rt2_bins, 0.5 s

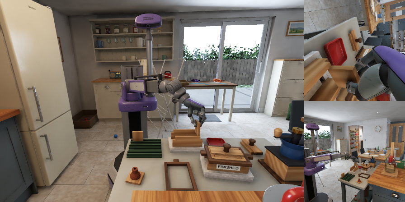R 698 356 129, 57 -5 -82, 2 100 -5, 8, tips 15 36 122, 23 60 122, 6 58 123, -8 28 64, -17 31 56. Base. Camera 1366 69 458, -96 8 -28, 9 100 -2

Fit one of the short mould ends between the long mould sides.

0 130 131 119 108 137 126 255 128 128 128 128 128 128 128 128 128 128 128 128 128 128 128 128 128 128
